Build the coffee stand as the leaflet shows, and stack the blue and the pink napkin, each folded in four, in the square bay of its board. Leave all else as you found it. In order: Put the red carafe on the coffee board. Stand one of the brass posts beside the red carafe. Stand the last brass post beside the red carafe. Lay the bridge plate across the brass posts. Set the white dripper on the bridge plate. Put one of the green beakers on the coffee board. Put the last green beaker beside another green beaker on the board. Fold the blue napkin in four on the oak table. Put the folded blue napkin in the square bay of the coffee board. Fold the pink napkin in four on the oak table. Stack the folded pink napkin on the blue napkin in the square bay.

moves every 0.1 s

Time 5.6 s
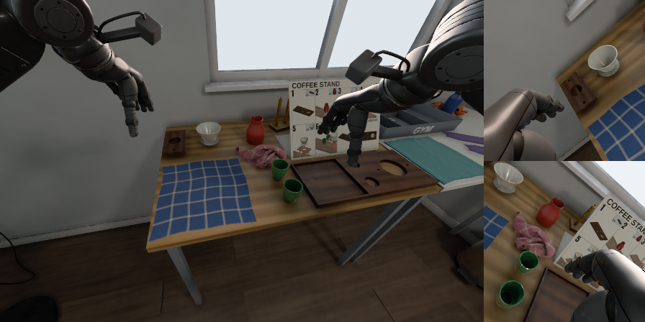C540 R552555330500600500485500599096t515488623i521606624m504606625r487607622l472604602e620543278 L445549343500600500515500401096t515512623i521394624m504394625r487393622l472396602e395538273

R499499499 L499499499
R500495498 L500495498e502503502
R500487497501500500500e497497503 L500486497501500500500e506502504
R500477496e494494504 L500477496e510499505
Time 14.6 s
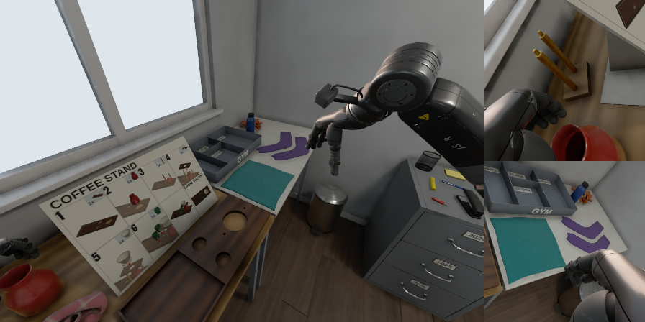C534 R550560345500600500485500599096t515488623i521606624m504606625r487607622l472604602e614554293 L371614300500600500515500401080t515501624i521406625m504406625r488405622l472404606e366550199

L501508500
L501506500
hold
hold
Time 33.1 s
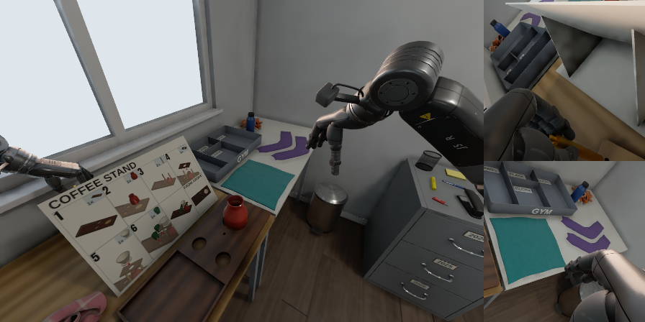C534 R550560345500600500485500599096t515488623i521606624m504606625r487607622l472604602e614554292 L374602351500600500424500436007t516463625i521441626m504440626r488427622l472425609e381568269

L501486499
hold
hold
hold
L501498499
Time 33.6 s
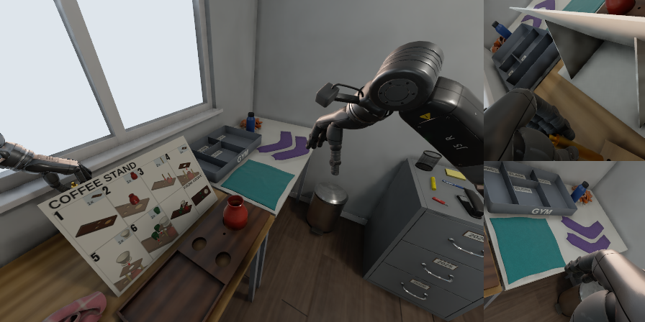C534 R550560345500600500485500599096t515488623i521606624m504606625r487607622l472604602e614554292 L374599351500600500424500436007t516463625i521441626m504440626r488427622l472425609e382566269

L501496499
L504486499500499500500
L508474500501497500500
L512458501501495500500
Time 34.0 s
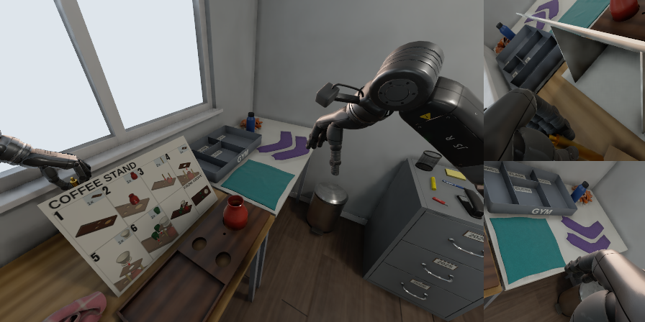C534 R550560345500600500485500599096t515488623i521606624m504606625r487607622l472604602e614554292 L376593352500600500425500434007t516463625i521441626m504440626r488427622l472425609e381565269

L515449501500494500500
L517443501500493499500e502475503
L517443501500493499500e504473504
L516443501500493500500e508473506
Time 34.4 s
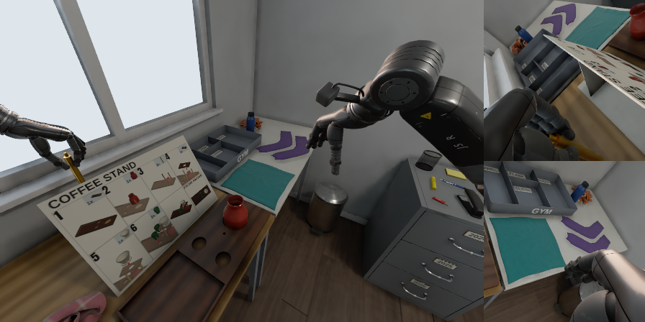C534 R550560345500600500485500599096t515488623i521606624m504606625r487607622l472604602e614554292 L381574352501600500431501428007t516463625i521441626m504440626r488427622l472425609e381556270

L517443501500493500500e511471509
L517443501500493500500e514469510
L517444501500493500500e516467508
L521446502500492500500
